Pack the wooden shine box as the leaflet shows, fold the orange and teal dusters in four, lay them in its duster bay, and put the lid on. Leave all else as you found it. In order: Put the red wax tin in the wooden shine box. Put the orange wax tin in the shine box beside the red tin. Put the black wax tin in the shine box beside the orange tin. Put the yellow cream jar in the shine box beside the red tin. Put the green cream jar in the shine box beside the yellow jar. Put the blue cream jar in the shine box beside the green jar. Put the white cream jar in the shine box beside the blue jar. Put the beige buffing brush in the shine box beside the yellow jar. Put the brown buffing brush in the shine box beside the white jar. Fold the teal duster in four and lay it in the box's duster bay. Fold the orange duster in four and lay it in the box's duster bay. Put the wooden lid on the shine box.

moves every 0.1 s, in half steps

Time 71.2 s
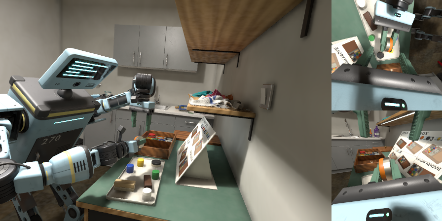C509 R478573459551500586585483450022e389578365 L474555453500600500414500551072e460522526

R500502500554498593500
R500500500554498593500e504466492
R500500500552500594500
R500500500552500594500
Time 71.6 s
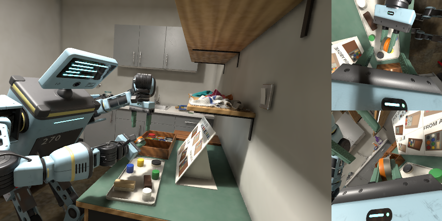C509 R478573459551500586569559459022e390571364 L474555453500600500414500551072e460522526

R500502500552500592500 L500502500
R500500500550500589500 L500510500
R500500500548500583500 L500520500e501498504
R500500500539500569500 L500532500e502502509
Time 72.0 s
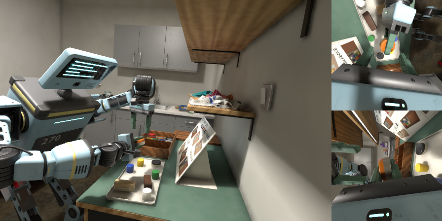C509 R478573459551500586517598490022e391566363 L474558453500600500414500551072e461522527

R500502500529500551500 L500538500
R500500500516500526500 L500528500
hold
hold
R500500500500500500500
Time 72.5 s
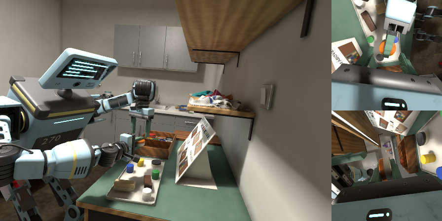C509 R478573459551500586501600500022e391564363 L474562453500600500414500551072e461524528

R500500500
L500502500
L500510500
L498522501500500500496
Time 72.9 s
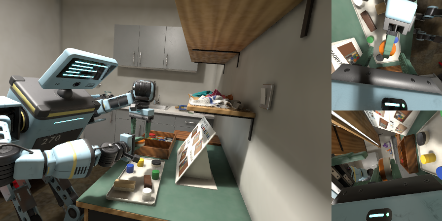C509 R478573459551500586500600500022e391564363 L474564453500600500414500551072e462524528

L498536501
L497542503500500500497
L497536503
L498524501
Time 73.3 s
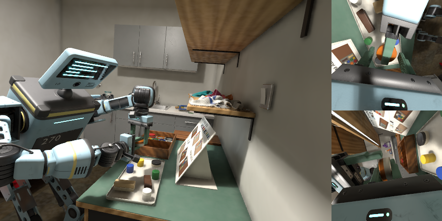C509 R478573459551500586500600500022e391564363 L474571453500600500414500551066e463528529

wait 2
L500500500
hold
L500500500500500500460
L500500500500500500460
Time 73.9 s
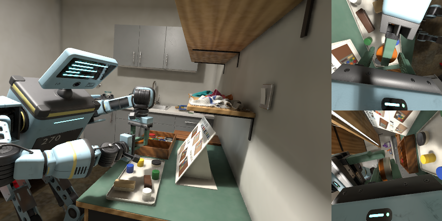C509 R478573459551500586500600500022e391564363 L474572453500600500414500551058e463529529

L500500500500500500460
L500500500500500500460
L500500500500500500490
L500500500500500500490
L500500500500500500490
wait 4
R500500500500500500522
hold
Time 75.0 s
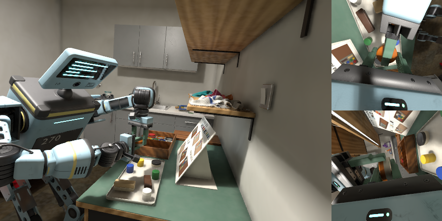C509 R478573459551500586500600500022e391564363 L474572453500600500414500551053e463529529

hold
hold
hold
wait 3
R490500485
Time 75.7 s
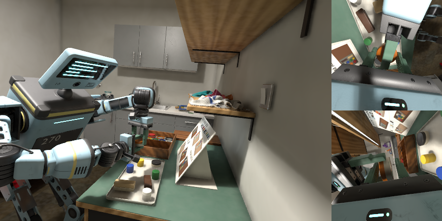C509 R478573459551500586500600500044e391564363 L474572453500600500414500551053e463529529

R479500465
R468500443
R461498431
R456498425
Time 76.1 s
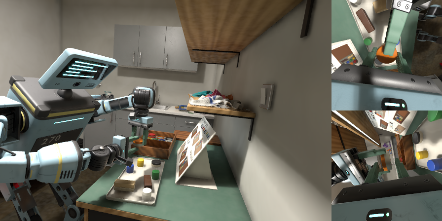C509 R472573448551500586500600500044e382563356 L474572453500600500414500551053e463529529

R456496425500500500500e434478458
R459492428500508500500
R463488430500518500500
R461488428500522500500
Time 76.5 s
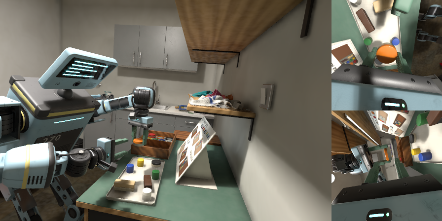C509 R462571432557500582500600500044e366560347 L474572453500600500414500551053e463529529

R459484425500522500500
R458484424500522500500
R458484424500522500500
R460486424500522500500
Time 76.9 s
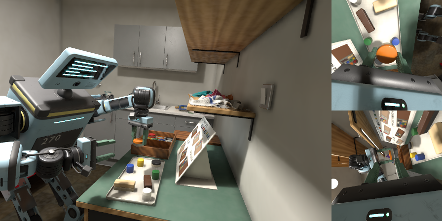C509 R453568416570500572500600500044e347559342 L474572453500600500414500551053e463529529

R460484424500522500500
R458484424500522500500
R458484424500522500500
R461486431500520500500
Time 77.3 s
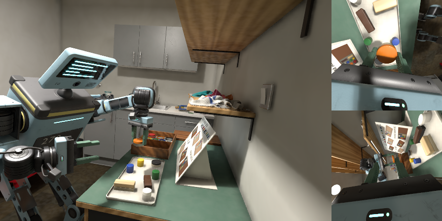C509 R444565399581500559500600500044e328557341 L474572453500600500414500551053e463529529

R469488440502518499500
R476492455502514499500
R483494467500508500500
R492496484500504500500
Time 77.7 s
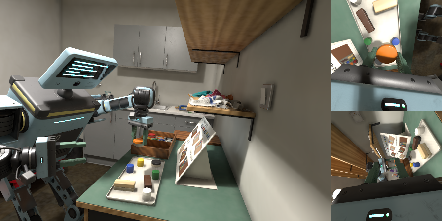C509 R438562389587500550500600500044e316556343 L474572453500600500414500551053e463529529

hold
hold
hold
L501504514
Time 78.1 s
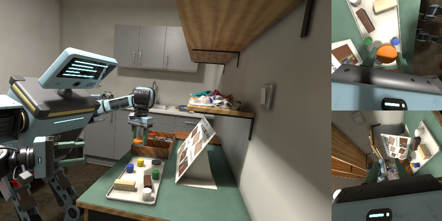C509 R438562388587500549500600500044e316556343 L474572453500600500414500551053e463529529

L504512533500502500500
L509520555500506500500
L512524568501508502500
L513524572501508502500
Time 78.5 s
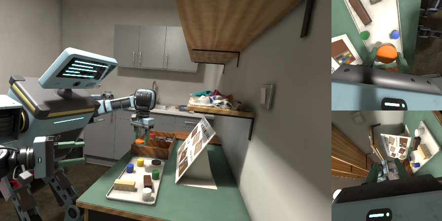C509 R438562388587500550500600500044e316556343 L476576464500600500416500554053e465531540

L513524572500506500500
L511526574500506500500
L511526574501508502500e492512572
L511526574501508502500
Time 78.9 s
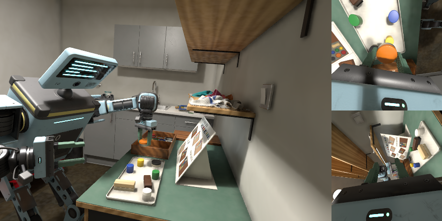C509 R438562388587500550500600500044e316556343 L479582480500600500419500558053e464535555

L513524572500508500500
L513526572500508500500
L513526572500506500500
L513522575500506500500
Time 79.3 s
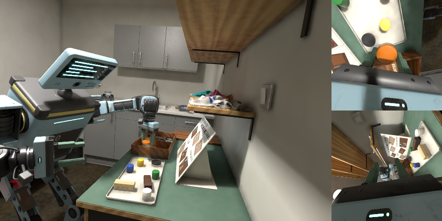C509 R438562388587500550500600500044e316556343 L482587495500600500422500563053e461539570

L513518575501508502500
L513510575501508502500
L513504575500508500500e467506561
L512502578500508500500
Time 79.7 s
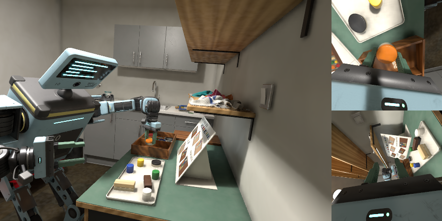C509 R438562388587500550500600500044e316556343 L484590512500600500426500567053e455543583

L512500578500508500500
L514500577500508500500
L514500577500508500500
L514500577500508500500
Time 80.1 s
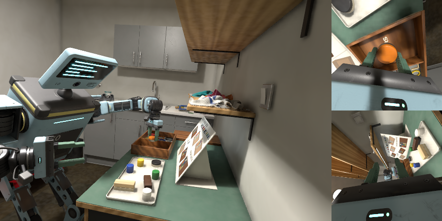C509 R438562388587500550500600500044e316556343 L487590528500600499430500572053e448545594

L514500577500508500500
L514500577503508500500
L514502577503508500500
L514502577500508500500
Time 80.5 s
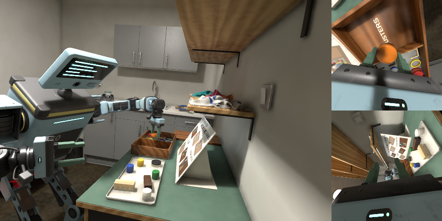C509 R438562388587500550500600500044e316556343 L491590545500600500435500576053e440548602

L512500578500508500500
L514500579500508500500
L514500577500508500500
L514500577500508500500
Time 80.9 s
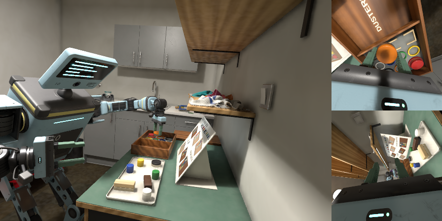C509 R438562388587500550500600500044e316556343 L494590562500600500440500580053e433550608

L514500577502508499500
L514502577502508499500
L514502577500508500500
L514500577500508500500
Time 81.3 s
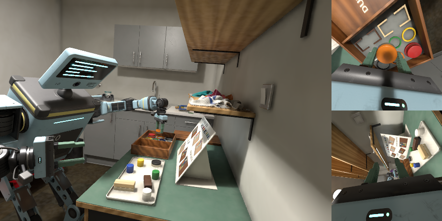C509 R438562388587500550500600500044e316556343 L497591578500600500445500583053e428551611

L514502577500508500500
L513512572502508499500
L511526564502508499500
L508540540
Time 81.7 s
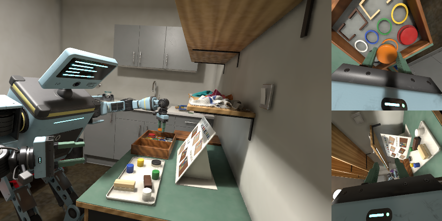C509 R438562388587500550500600500044e316556343 L499594594500600500450500587053e426552613

L504550517
L501544504
L498530501500500500500
L497516500
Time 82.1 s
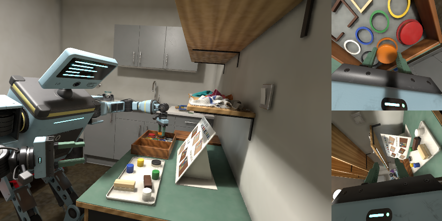C509 R438562388587500550500600500044e316556343 L500602596500600500451500587053e425553613

hold
hold
hold
L499504498
L499508498
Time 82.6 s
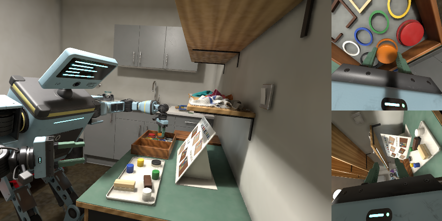C509 R438562388587500550500600500044e316556343 L500604596500600500451500587053e424553614

L499514498
L500518497
L502516499
L500510500
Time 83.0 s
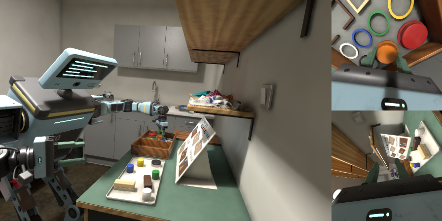C509 R438562388587500550500600500044e316556343 L500607596500600500451500587053e424553614

hold
hold
R500500500 L500504500500500500510
L500504500500500500505
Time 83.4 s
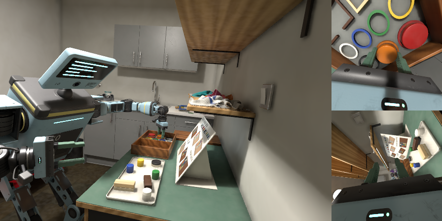C509 R438562388587500550500600500044e316556343 L500607596500600500451500587054e424553614

hold
hold
hold
hold
L500484500
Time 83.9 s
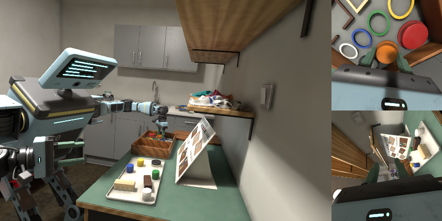C509 R438562388587500550500600500044e316556343 L500607596500600500451500587058e424553614

L502460499
L502434490
L499424477
L499442449501504502500
